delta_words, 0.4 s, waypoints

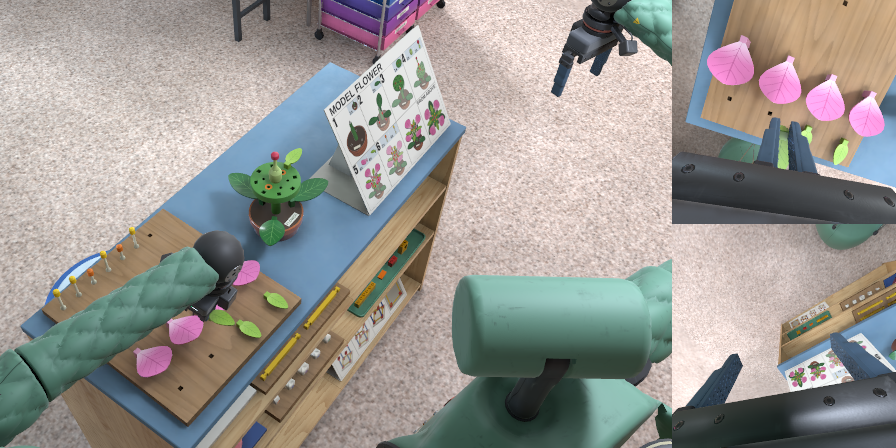R 537 863 1116, 0 100 0, -80 0 -60, 110. L -188 1137 712, -19 98 10, 46 0 89, 12. Camera 1293, 4 77 64, 100 -5 0

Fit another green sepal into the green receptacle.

R left 2 down 2 away 4 tipaway 0 L right 10 up 50 away 70 ccw 34 close 12
